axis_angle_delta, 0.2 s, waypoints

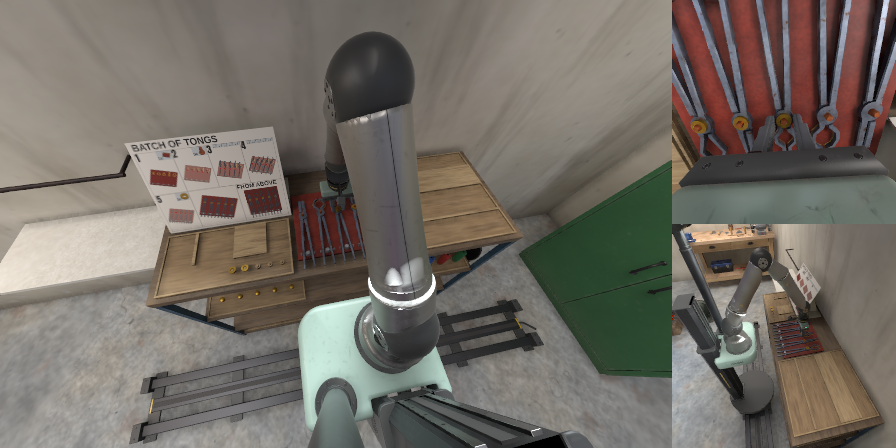R 469 40 36, 0 0 -100, 0 100 0, 26. Base. Camera 1 137 685, 52 -10 -85, -19 -98 0

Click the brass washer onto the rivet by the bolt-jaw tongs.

position: 0.0 0.0 0.5
